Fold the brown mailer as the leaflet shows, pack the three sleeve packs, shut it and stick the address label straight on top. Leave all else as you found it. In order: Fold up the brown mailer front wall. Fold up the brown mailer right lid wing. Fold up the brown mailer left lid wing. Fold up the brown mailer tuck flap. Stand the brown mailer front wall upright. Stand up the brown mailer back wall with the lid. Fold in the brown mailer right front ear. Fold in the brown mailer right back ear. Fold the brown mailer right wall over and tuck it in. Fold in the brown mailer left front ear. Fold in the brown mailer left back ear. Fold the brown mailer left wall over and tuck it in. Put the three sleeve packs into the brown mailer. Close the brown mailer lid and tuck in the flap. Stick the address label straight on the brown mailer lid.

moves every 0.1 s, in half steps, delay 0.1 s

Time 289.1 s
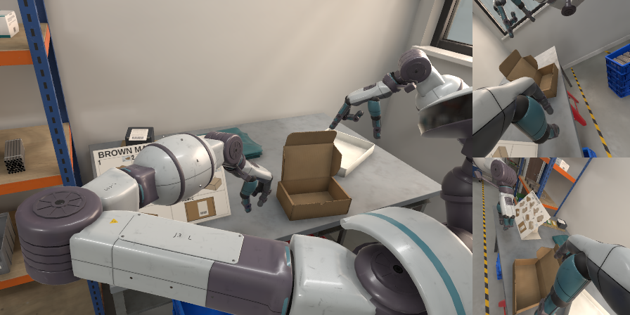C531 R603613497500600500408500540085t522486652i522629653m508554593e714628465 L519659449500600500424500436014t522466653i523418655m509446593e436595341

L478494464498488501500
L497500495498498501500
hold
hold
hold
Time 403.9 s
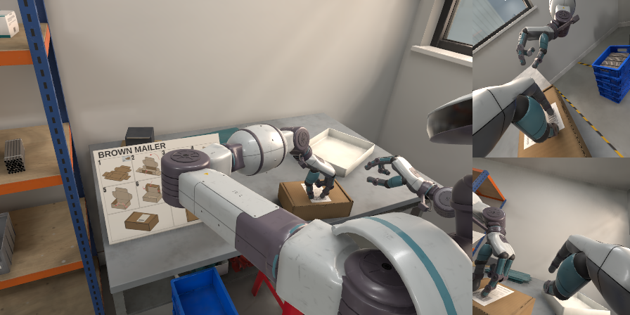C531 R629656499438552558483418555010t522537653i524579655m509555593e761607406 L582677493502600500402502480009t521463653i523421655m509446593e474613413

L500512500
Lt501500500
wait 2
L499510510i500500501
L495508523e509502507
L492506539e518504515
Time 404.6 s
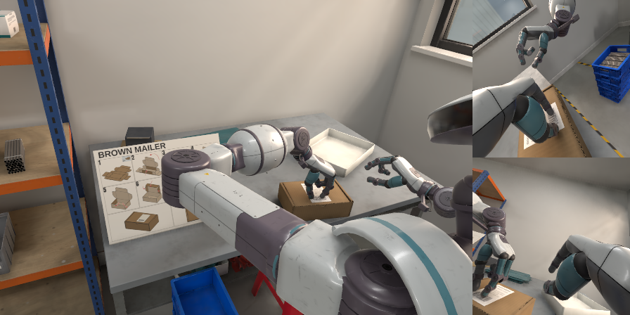C531 R629656499438552558483418555010t522537653i524579655m509555593e761607406 L582677493502600500402502480009t523463653i524422655m509446593e475613414

L488506553e522504517
L487506559i499498500
L487506561
L487508559t498500500
L490508557
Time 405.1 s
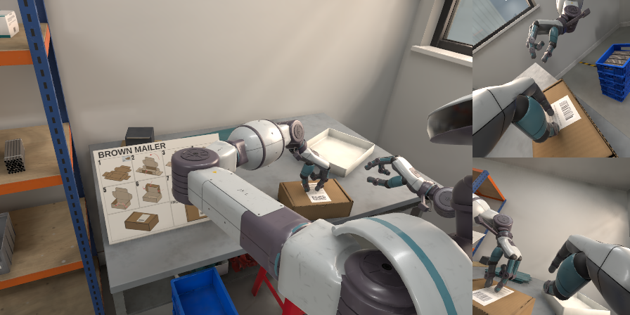C531 R629656499438552558483418555010t522537653i524579655m509555593e761607406 L579677506502600500402502480008t523462653i523422655m509446593e482615419

L507508548t497501500e535500523
L523508536i500498500
L523508520t496501500
hold
Lt497499500
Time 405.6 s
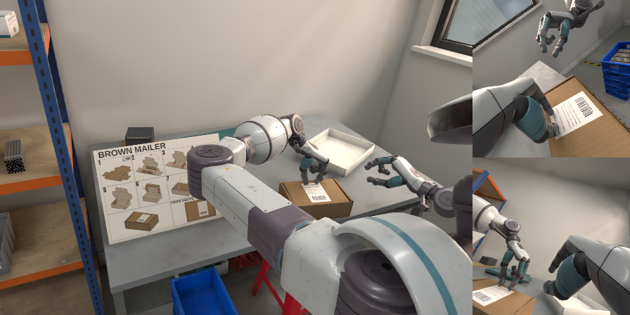C531 R629656499438552558483418555010t522537653i524579655m509555593e761607406 L582677515501600499402501480011t522465653i523420655m509446593e489614424

Lt497498500
L502510498
L505510480t497498500i500501500
L510512459t498497500
L512512445e467500479
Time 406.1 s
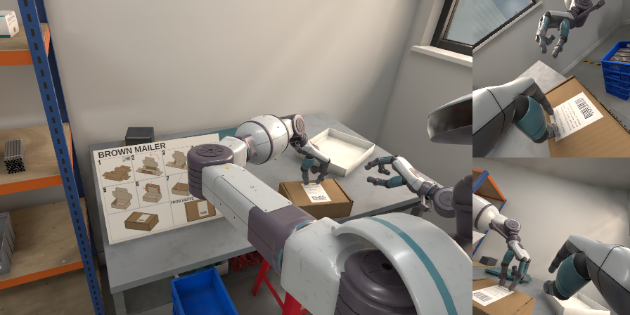C531 R629656499438552558483418555010t522537653i524579655m509555593e761607406 L582677512501600500402501480011t516464653i523420655m509446593e486614422

L513512439t504498500e465494477
L511512439t506499500e467498477
L511510441t505501500
L510510443
L512510447
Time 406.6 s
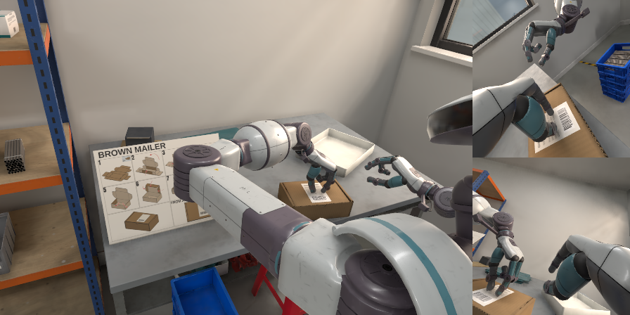C531 R629656499438552558483418555010t522537653i524579655m509555593e761607406 L585677499501600501402501480006t519460653i523421655m509446593e480612418

L507510465t503503500
L505508482t504503501
L501502496
L500494500
L498488500
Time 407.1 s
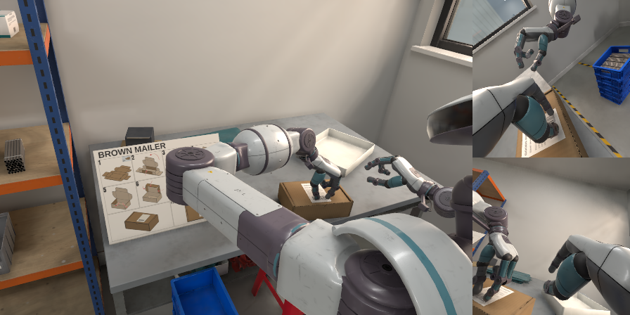C531 R629656499438552558483418555010t522537653i524579655m509555593e761607406 L587677492502600500402502480009t523463653i523421655m509446593e477612415

L498484500t500501500e498486500
L500488500t498499500
hold
hold
hold
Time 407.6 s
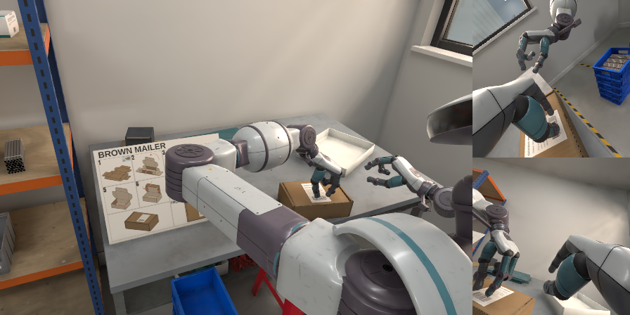C531 R629656499438552558483418555010t522537653i524579655m509555593e761607406 L587675492502600500402502480010t522463654i523421655m509446593e476610415

Rt500499500i500501500 L483470506t500501500i500499500
Rt500495500i499505500 L464442511t499505500i499495500
Rt500492500i499508500 L437432513t500508500i499492500e471468478
Rt500489500i498511500 L422448509t500511500i499489500e466474471
Rt500489500i498511500 L406458509t500511500i499489500e461484464
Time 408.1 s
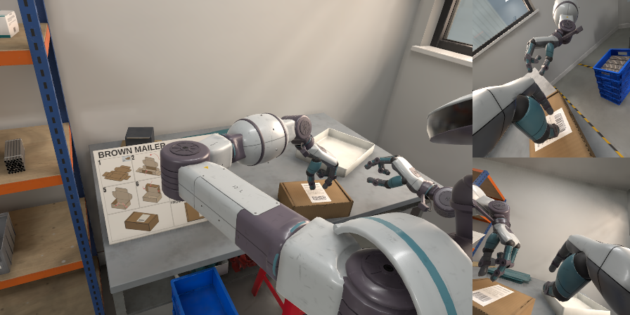C531 R629656499438552558483418555018t521531653i523585655m509555593e761607406 L578665494502600500402502480017t521468654i523416655m509446593e471605411

Rt500488500i499511500 L400468506t500512500i499489500e457492459
Rt500488500i499511500 L396472503t500512500i499489500e458492457
Rt500488500i500511500 L398470503t500512500i499489500e462492458
Rt500491500i500509500 L398466505t500509500i500491500e466490459
L396474505e471492465
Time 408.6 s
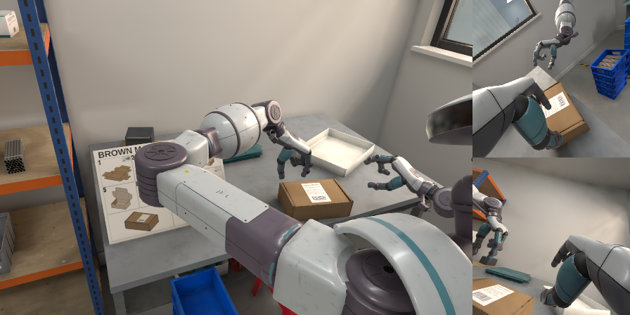C531 R629656499438552558483418555045t521514654i521602655m509555593e761607406 L552656495502600501402502480044t521486654i521398655m509446593e461604400

L396472505e471490463
L404474504e478490473
L439482503
L478494501
hold
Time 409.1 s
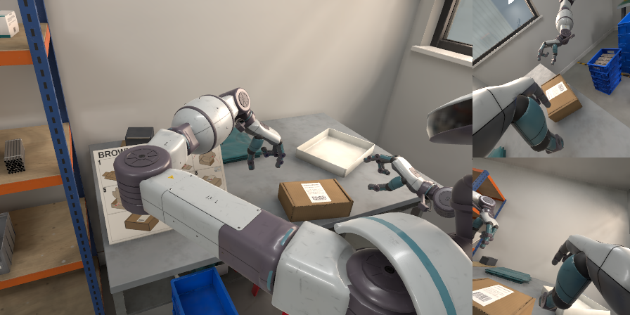C531 R628656499438552558483418555050t521510654i521606655m509555593e761607406 L531650496503600500402503480049t521490654i522395655m509446593e456602394

hold
L502502500
hold
hold
R500498498
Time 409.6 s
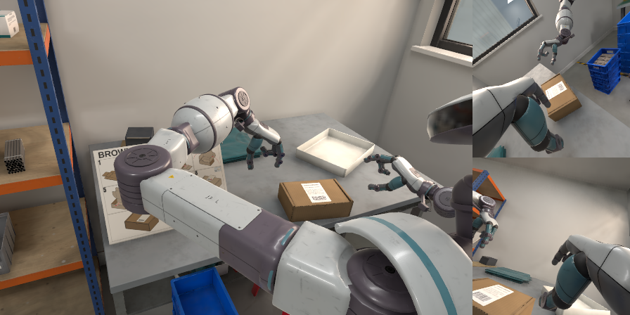C531 R629656499438552558483418555050t521510654i521606655m509555593e761607406 L531650496502600500402502480049t521490654i522395655m509446593e456602394

hold
hold
hold
hold
hold
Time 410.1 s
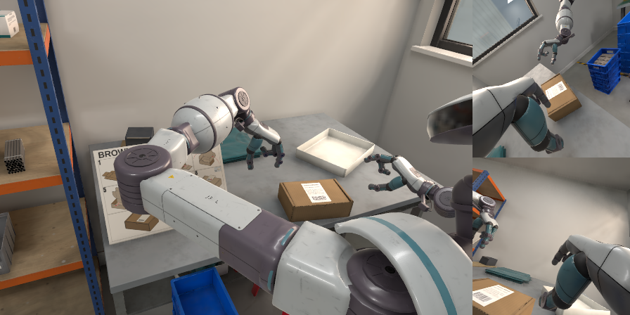C531 R629656499438552558483418555050t521510654i521606655m509555593e761607406 L531650496502600500402502480049t521490654i522395655m509446593e456602394

hold
hold
hold
hold
hold
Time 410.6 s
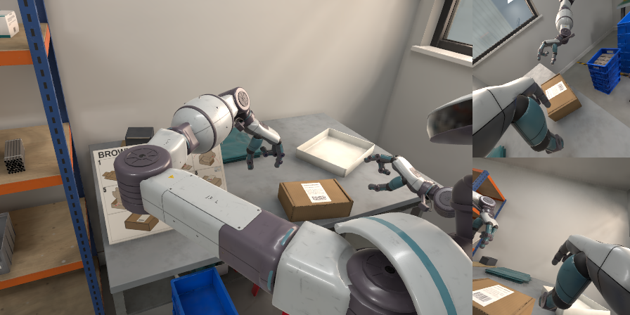C531 R629656499438552558483418555050t521510654i521606655m509555593e761607406 L531650496502600500402502480049t521490654i522395655m509446593e456602394

done
